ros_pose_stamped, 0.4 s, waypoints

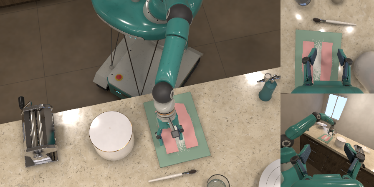R 257 -72 1247, 34 94 -7, 90 -30 33, 96. L 605 531 994, 26 30 -92, 76 -65 0, 63. Camera 1045 783 2448, -33 -28 -90, -55 83 -5
right_pose: {position: {x: 0.2569, y: -0.0716, z: 1.2469}, orientation: {x: -0.519, y: -0.516, z: -0.616, w: 0.293}}
right_gripper: {position: 0.0960}
left_pose: {position: {x: 0.6054, y: 0.5311, z: 0.9942}, orientation: {x: -0.890, y: -0.408, z: -0.184, w: 0.086}}
left_gripper: {position: 0.0633}

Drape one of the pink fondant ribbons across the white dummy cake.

left_pose: {position: {x: 0.6020, y: 0.5326, z: 0.9338}, orientation: {x: -0.907, y: -0.415, z: -0.067, w: 0.031}}
left_gripper: {position: 0.0603}
